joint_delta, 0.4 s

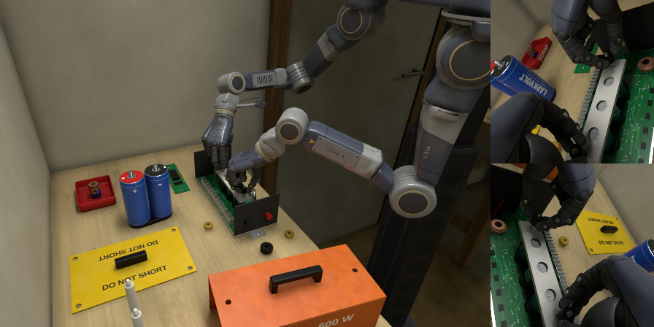R joints 55 44 -82 87 66 -64 -40, 482 -134 93, 0 0 -100, 47 88 0, 10, tips 15 33 124, 24 58 126, 7 58 126, -10 43 56, -22 42 51. L joints -37 7 10 101 -1 -71 -1, 438 5 94, 0 0 -100, -89 46 0, 10, tips 15 -33 124, 24 -58 126, 6 -59 125, -10 -43 56, -22 -42 51. Torso joints 687. Base. Camera 566 731 611, -15 -84 -51, -99 16 3

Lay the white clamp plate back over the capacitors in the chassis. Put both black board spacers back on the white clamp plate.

R500488495485494512486490t502512496i499491497m500495498r500499500l500500500 L500496499488500515501490t501488496i499505498m500505498r500500500l500500500 B500500500
